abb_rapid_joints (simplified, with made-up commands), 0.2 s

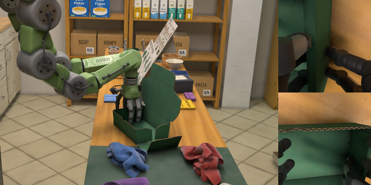R joints -16 -5 44 67 140 129 61, 487 -51 917, 2 12 -99, -1 99 12, 110, tips 18 -57 147, 18 69 144, -18 68 144, -18 -58 147. L joints -13 22 8 67 156 115 66, 553 25 872, 1 -25 -97, 1 97 -25, 3, tips 18 7 143, 18 -12 144, -18 -12 144, -18 7 143. Torso joints 807. Base. Camera -272 -1541 1592, 45 83 -33, 88 -47 3
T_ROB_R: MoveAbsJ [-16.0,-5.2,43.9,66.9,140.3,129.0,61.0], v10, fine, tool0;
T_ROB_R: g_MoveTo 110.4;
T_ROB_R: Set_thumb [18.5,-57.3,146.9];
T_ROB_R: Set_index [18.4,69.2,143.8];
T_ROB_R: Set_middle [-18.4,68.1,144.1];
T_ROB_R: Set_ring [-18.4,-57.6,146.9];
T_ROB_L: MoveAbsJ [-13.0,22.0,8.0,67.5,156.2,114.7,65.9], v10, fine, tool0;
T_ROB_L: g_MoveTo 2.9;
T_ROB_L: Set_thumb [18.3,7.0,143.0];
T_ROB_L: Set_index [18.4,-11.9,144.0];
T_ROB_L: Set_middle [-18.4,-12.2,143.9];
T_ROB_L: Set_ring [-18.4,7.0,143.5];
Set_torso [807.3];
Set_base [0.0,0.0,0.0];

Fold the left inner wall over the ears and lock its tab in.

T_ROB_R: MoveAbsJ [-18.9,-3.1,41.4,63.2,134.9,127.1,64.9], v80, fine, tool0;
T_ROB_R: g_MoveTo 94.1;
T_ROB_R: Set_thumb [18.4,-57.2,146.9];
T_ROB_R: Set_index [18.4,33.1,148.3];
T_ROB_R: Set_middle [-18.4,35.1,148.6];
T_ROB_R: Set_ring [-18.4,-58.0,146.9];
T_ROB_L: MoveAbsJ [-12.7,22.1,8.0,67.3,156.5,115.2,65.4], v20, fine, tool0;
T_ROB_L: g_MoveTo 0.0;
T_ROB_L: Set_thumb [18.3,-14.0,130.0];
T_ROB_L: Set_index [18.4,24.1,118.0];
T_ROB_L: Set_middle [-18.4,22.9,119.7];
T_ROB_L: Set_ring [-18.4,-25.9,122.0];
Set_torso [805.6];
Set_base [-0.1,-0.1,0.0];
